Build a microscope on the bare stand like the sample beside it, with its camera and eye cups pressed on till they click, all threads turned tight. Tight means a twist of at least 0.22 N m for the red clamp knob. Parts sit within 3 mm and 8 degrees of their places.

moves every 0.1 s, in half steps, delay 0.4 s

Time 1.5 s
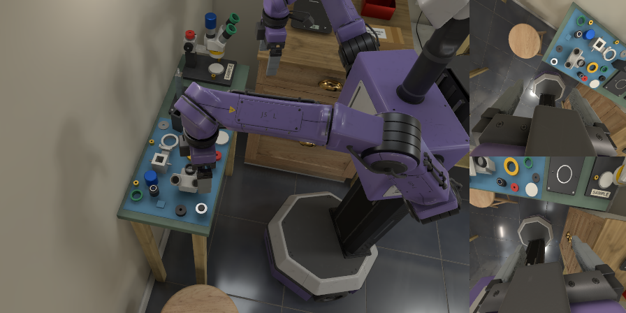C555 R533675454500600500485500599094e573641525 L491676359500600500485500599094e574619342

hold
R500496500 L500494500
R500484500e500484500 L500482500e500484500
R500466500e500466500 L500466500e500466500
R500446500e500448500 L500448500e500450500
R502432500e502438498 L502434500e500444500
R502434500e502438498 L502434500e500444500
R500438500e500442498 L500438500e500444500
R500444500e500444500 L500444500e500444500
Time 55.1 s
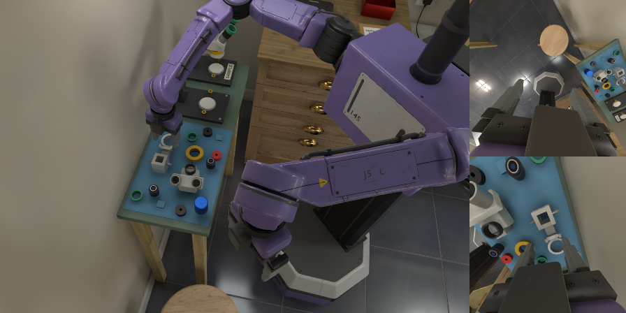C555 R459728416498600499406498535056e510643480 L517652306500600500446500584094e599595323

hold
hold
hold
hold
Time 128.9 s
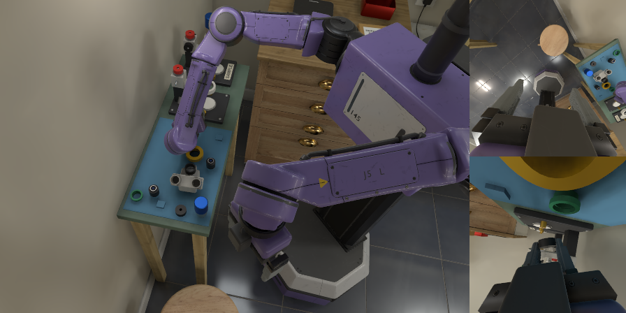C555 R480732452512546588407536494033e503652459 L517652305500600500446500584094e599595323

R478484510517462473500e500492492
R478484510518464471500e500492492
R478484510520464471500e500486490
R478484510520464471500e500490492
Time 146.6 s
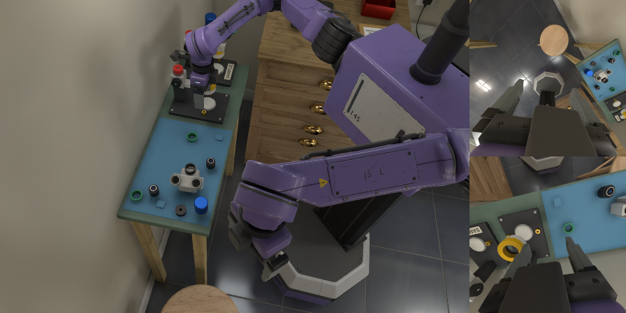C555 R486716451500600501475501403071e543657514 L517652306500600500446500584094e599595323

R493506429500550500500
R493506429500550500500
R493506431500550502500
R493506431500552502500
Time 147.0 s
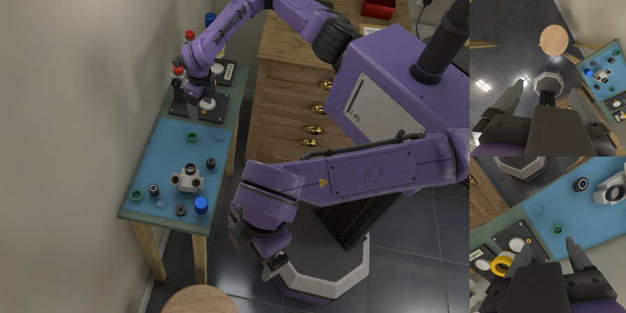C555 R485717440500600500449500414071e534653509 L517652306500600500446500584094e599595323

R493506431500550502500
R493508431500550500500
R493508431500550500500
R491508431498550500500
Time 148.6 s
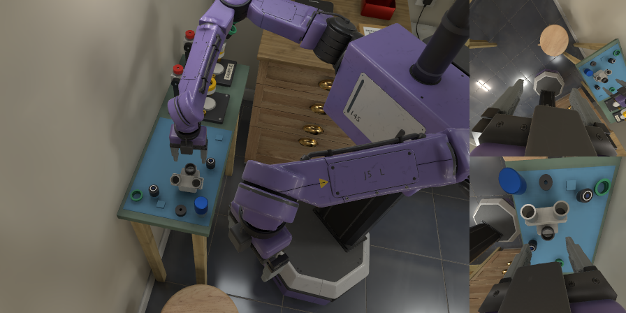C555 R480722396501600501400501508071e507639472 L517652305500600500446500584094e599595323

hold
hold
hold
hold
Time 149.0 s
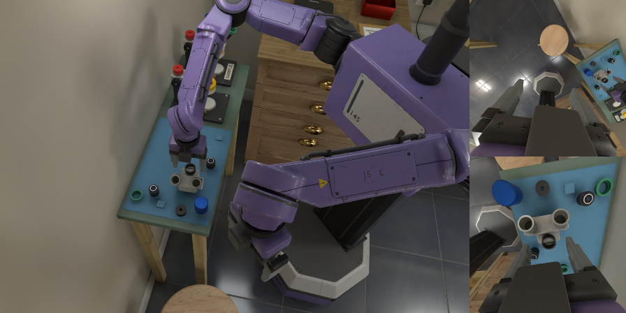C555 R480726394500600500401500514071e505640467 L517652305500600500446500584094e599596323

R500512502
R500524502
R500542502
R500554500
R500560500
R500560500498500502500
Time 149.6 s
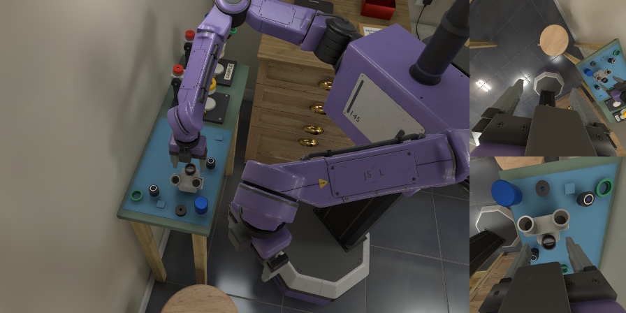C555 R479727394500600500401500513071e505640467 L517652305500600500446500584094e599596323

R500550500
R500538502
R500522502
hold
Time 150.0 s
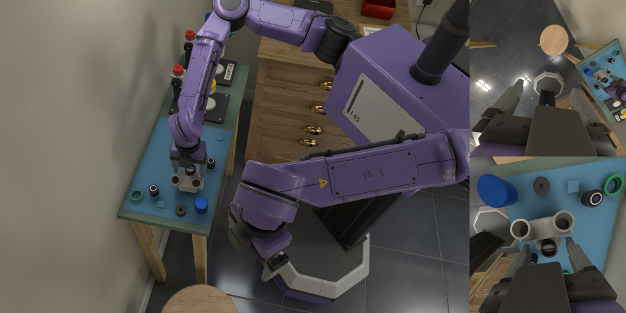C555 R479735394500600501401500514071e505643465 L517652305500600500446500584094e599596323

hold
hold
hold
R502500500500500500460
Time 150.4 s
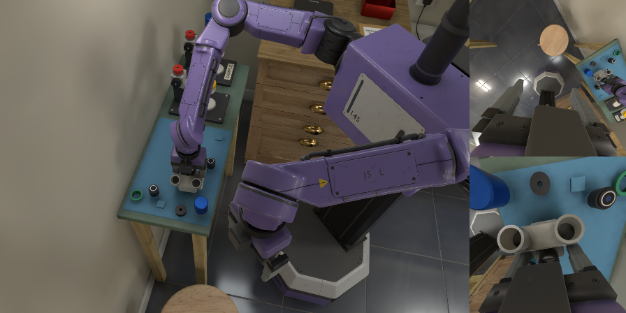C555 R479742394500600500401500514071e504646464 L517652305500600500446500584094e599596323

R500500500500500500460e500508502
R500500500500500500460
R500502500500500500490
R500502500500500500490
R500502500500500500490
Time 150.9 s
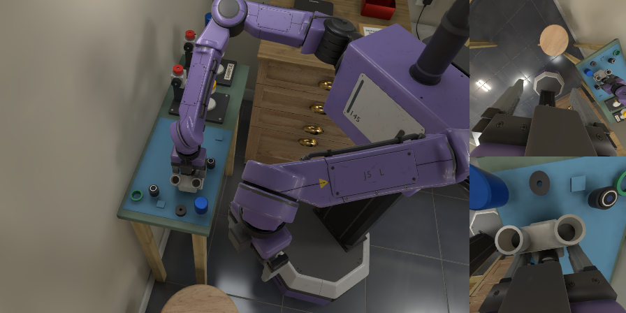C555 R479742394500600499401500513065e504646464 L517652305500600500446500584094e599596323

hold
hold
hold
hold
R500480500
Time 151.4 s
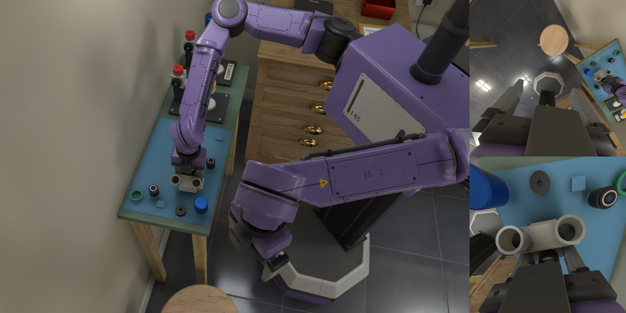C555 R479742394500600500401500513056e504647464 L517652306500600500446500584094e599595323

R499460504500498500500
R500442520500488500500
R504438544498476500500
R508442567498464500500
R507450581500456500500
R508458587500452500500
R507462589500452500500e544514590
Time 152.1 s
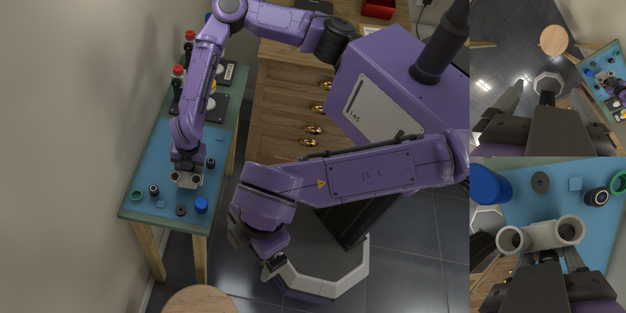C555 R479737396500600500401500510056e505645466 L516653305500600500446500584094e599595323

R507464589500452500500
R507462591500450500500
R507462591500450500500
R507462591500450500500
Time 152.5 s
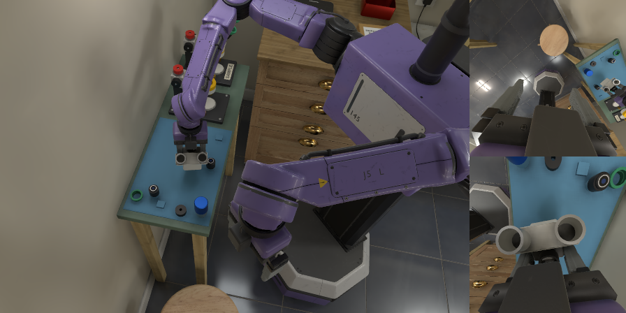C555 R480729409500600500401500487056e509643479 L517652306500600500446500584094e599595323

R507462591500450500500
R507462591500450500500
R507462591500450500500
R509464591500452500500
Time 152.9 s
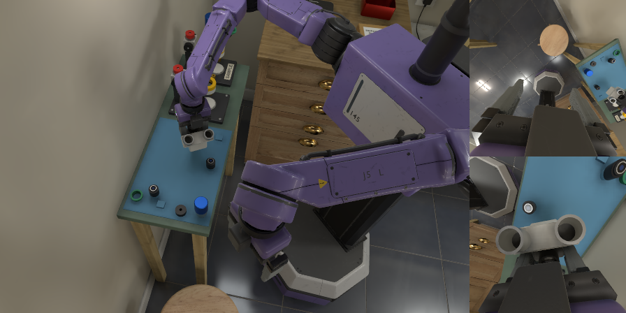C555 R481723423500600499408500460056e518646494 L517652306500600500446500584094e599596323

R507464591500452500500
R507462591500450500500
R507462591500450500500
R507462591500450500500
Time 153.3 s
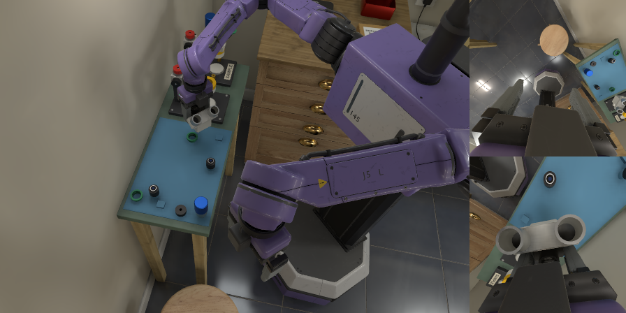C555 R482718438500600499422499437056e529651505 L517652306500600500446500584094e599596323

R507462591500450500500
R507464591502452500500
R508466585502454500500
R507468579502458500500
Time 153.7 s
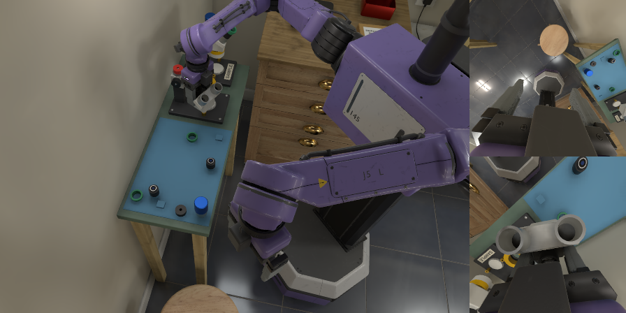C555 R483712452500600499442499418056e540657513 L517652306500600500446500584094e599596323

R506474566500464500500
R504482554500470500500
R503498535500480498500
R502508519
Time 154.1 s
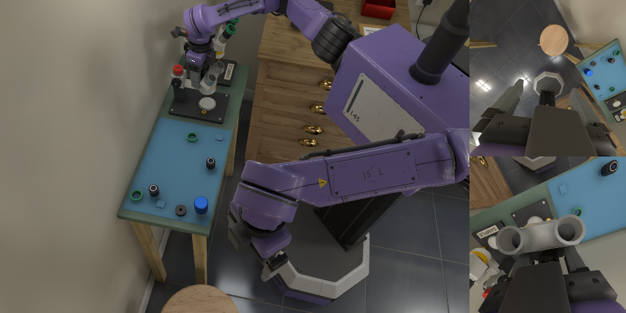C555 R484707466500600499466499406056e550663516 L517652306500600500446500584094e599596323

R500510508
hold
hold
R502498498
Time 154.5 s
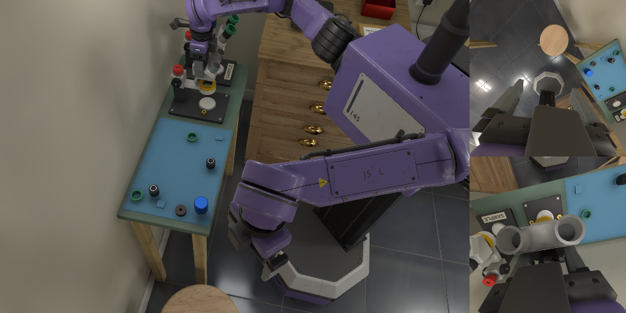C555 R484705474500600499481499402056e555666517 L517652306500600500446500584094e599596323

hold
hold
hold
hold
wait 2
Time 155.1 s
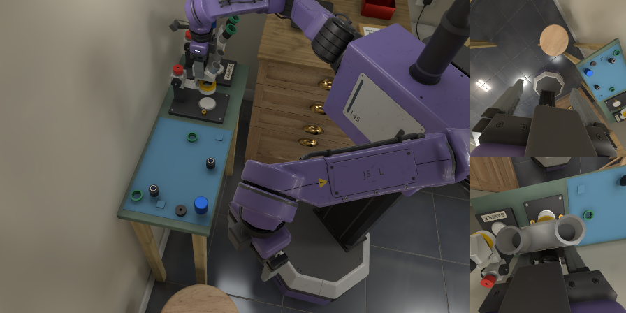C555 R484707475500600499482499402056e556666517 L517652306500600500446500584094e599596323

hold
R502498498
R503502496
R505506497
R503510496
R502512498
R502512498
R502512500
R502512500
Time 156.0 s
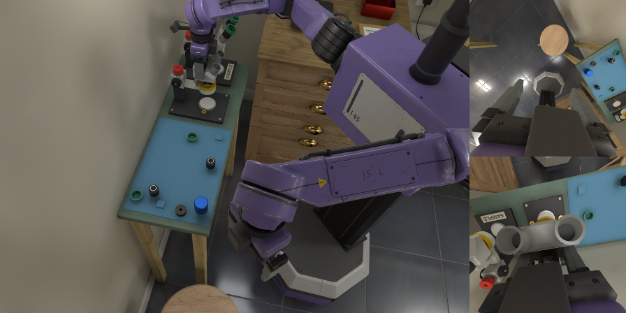C555 R485708475500600499481499402056e556667517 L517652306500600500446500584094e599596323

R502512500
R500510500
R500510500
R502512500
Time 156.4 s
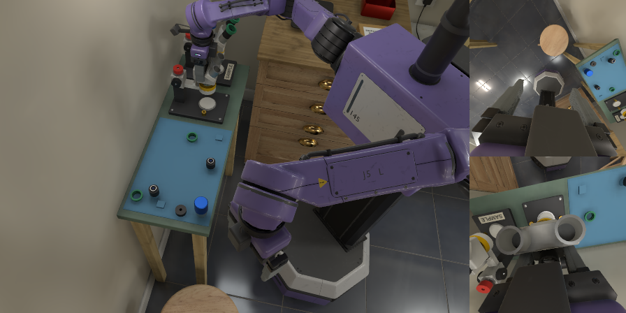C555 R485710475500600499482499402056e556667517 L517652306500600500446500584094e599596323

R502510498
hold
hold
hold
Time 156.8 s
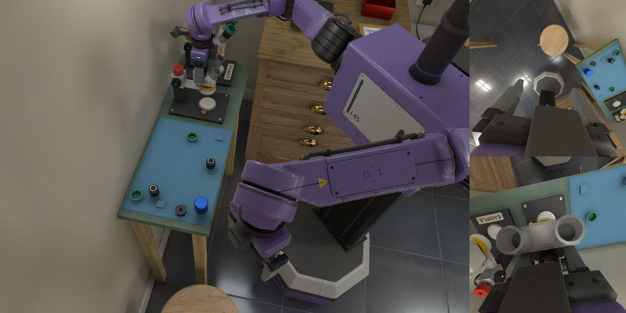C555 R485713475500600499482499402056e557668517 L517652306500600500446500584094e599596323

R502500500500502500510
R502500500500502500508
R502498500
R500480500
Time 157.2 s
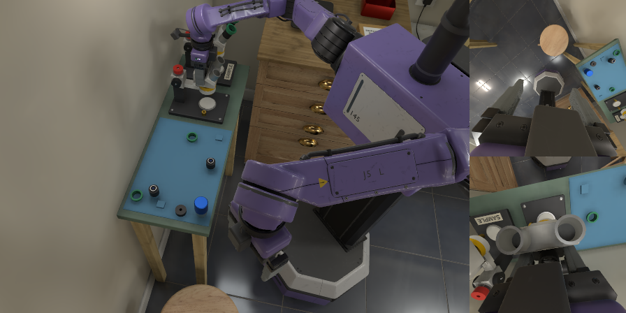C555 R485714475500600499482499402056e557668517 L517652306500600500446500584094e599596323

R500456500
R499430496
R500414488
R498426455
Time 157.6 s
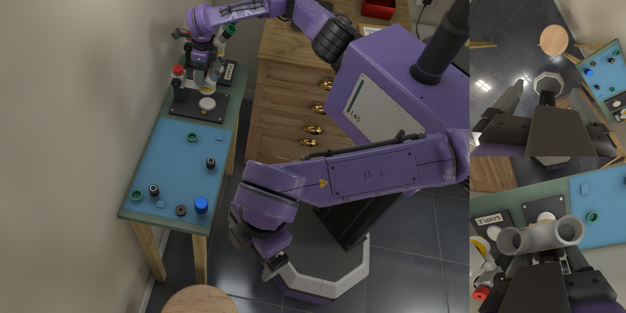C555 R485714475500600499481499402064e557668517 L517652305500600500446500584094e599596323

R495448418
R492474384
R491490368500498498492
R490500360
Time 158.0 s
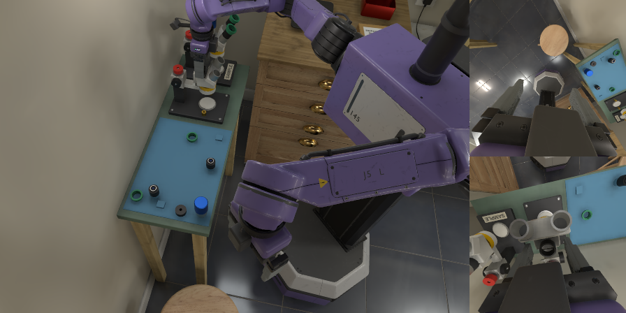C555 R485703474500600499481499402064e555665518 L517652306500600500446500584094e599596323

R491502358
R493504356
R493504356500500502500
R493506356
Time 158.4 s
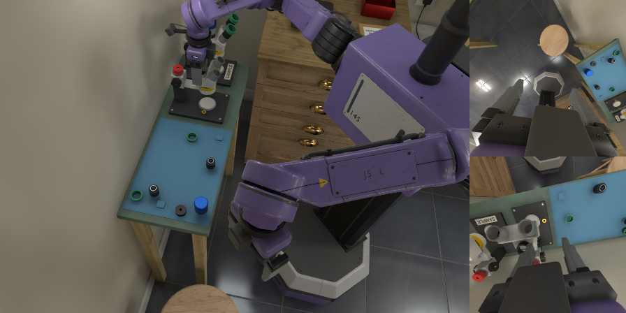C555 R484698456500600500481500402056e545658515 L517652306500600500446500584094e599596323

R495508355
R499516355
R503524356
R511534359e434474388
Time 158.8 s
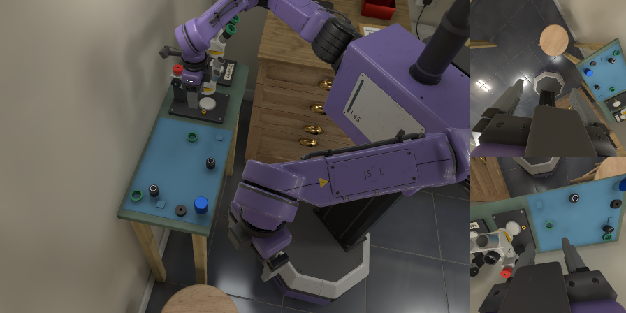C555 R482699433501600500481500402056e529649505 L517652306500600500446500584094e599596323

R516542363e442486387
R522548366
R523554368
R525558368
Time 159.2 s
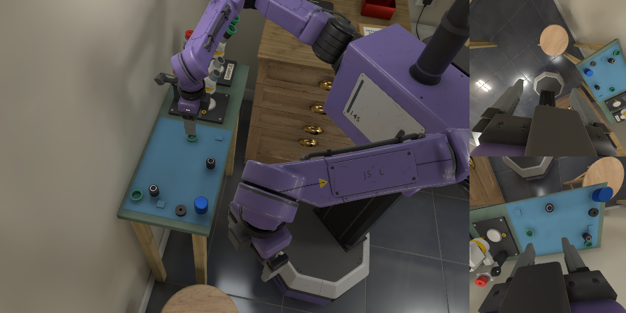C555 R482701410500600501481501402056e515640490 L517652305500600500446500584094e599596323

R525558370e473516377
R526560377
R523560390
R515558421
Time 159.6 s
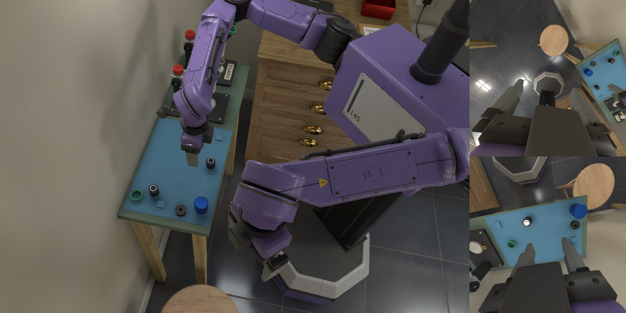C555 R486709389501600501481501402056e507638471 L517652306500600500446500584094e599595323

R508550457
R501536482
hold
hold
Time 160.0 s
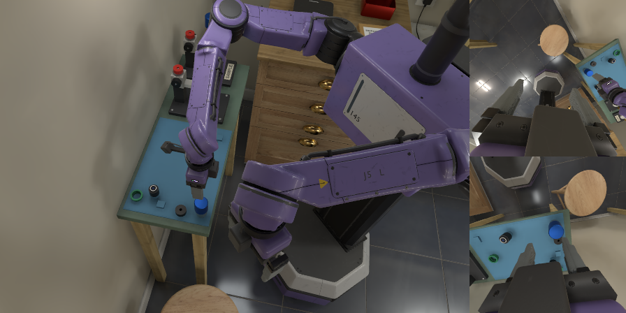C555 R490719370501600501481501402056e503641451 L517652305500600500446500584094e599595323

hold
R500500500
hold
hold
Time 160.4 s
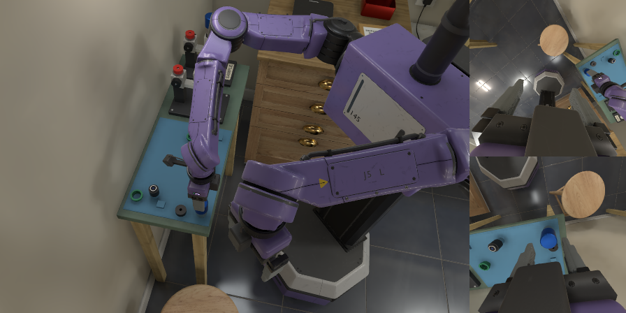C555 R490724366500600500481500402056e503643445 L517652306500600500446500584094e599595323

hold
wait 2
R498500502
hold
hold
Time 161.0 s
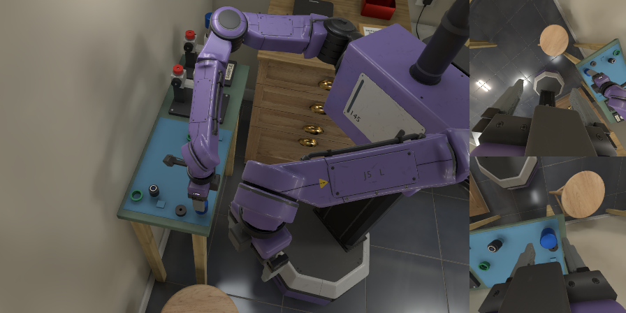C555 R490724366500600500481500402056e503644445 L517652305500600500446500584094e599596323

R500500500
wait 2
R500514500
R498530500
R498550500e498530489
R496558499500498500500e498538487
R498556500
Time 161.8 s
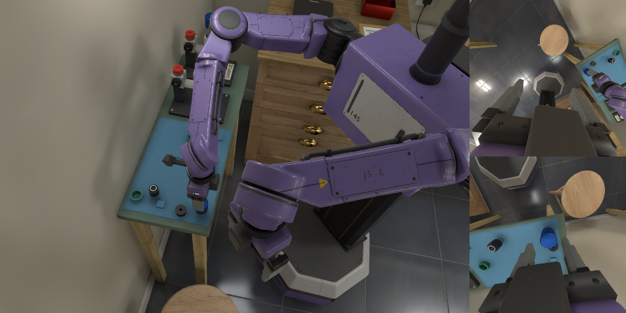C555 R490724366500600500481500402056e503644445 L517652305500600500446500584094e599596323

R498544500
R500526500
R500514500
hold
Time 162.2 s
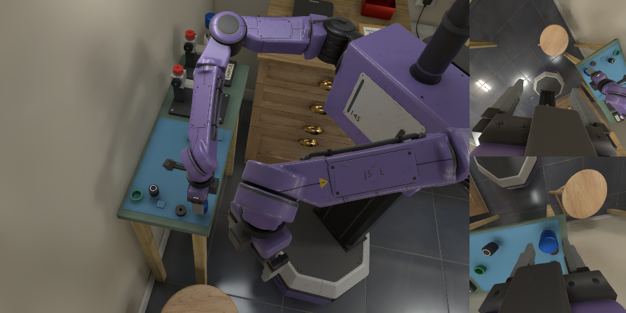C555 R490731366500600500482500402056e503647444 L517652305500600500446500584094e599595323

hold
hold
R500500500500500500460
R500498500500500500460
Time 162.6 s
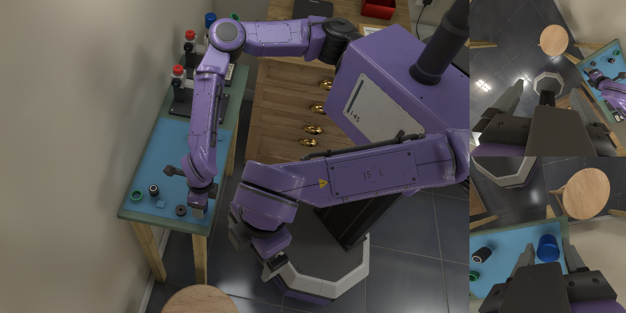C555 R489736366500600500482500402056e503650443 L517652305500600500446500584094e599596323

R500498500500500500461
hold
hold
hold
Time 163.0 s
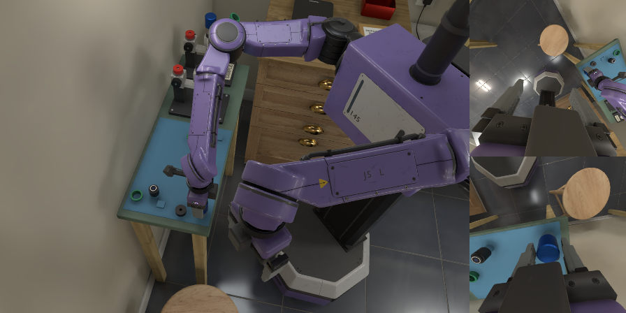C555 R489737366500600500482500402038e503650443 L517652305500600500446500584094e599596323

R500476500
R499454506
R494432533
R488422565e502460576
R482418594e507464603
R477420612e513470612
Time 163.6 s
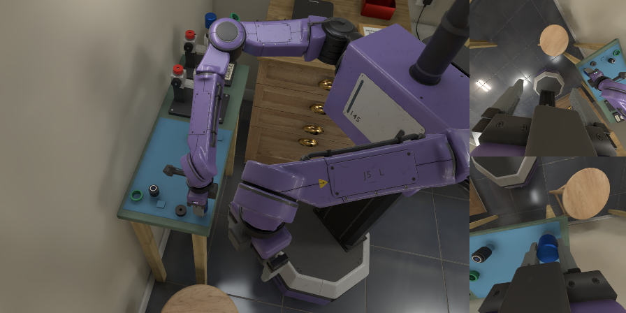C555 R489735366500600500482500402038e503650443 L517652305500600500446500584094e599596323

R475422619e522476620
R475424621
R477426622
R478428624
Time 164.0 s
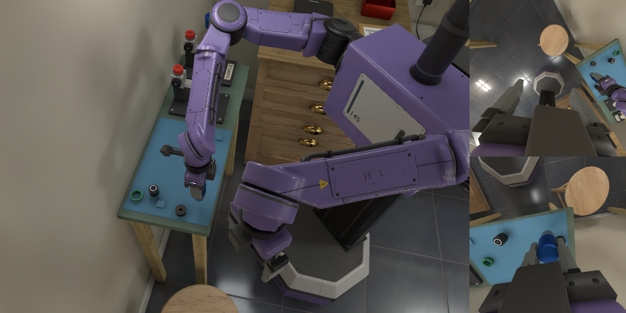C555 R487723376500600499482499402038e503644453 L517652305500600500446500584094e599596323

R482432627
R485436632
R490442635
R496448638
